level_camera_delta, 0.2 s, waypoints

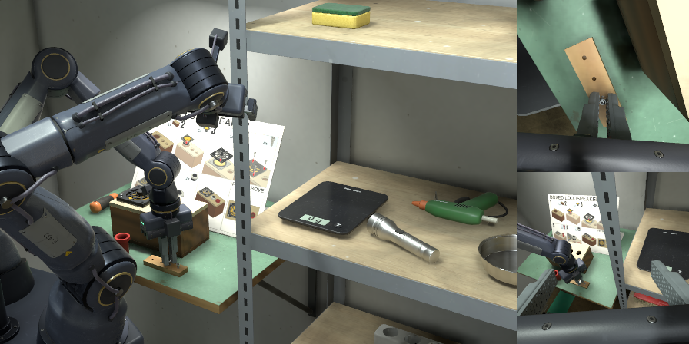R -77 396 1215, 7 50 87, 99 9 -13, 110. L -223 845 1494, 0 100 0, 88 0 48, 8. Base. Camera 876, -1 39 92, 100 2 0

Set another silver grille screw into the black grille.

R500500500500500500500 L500493501500500500492 B500500500
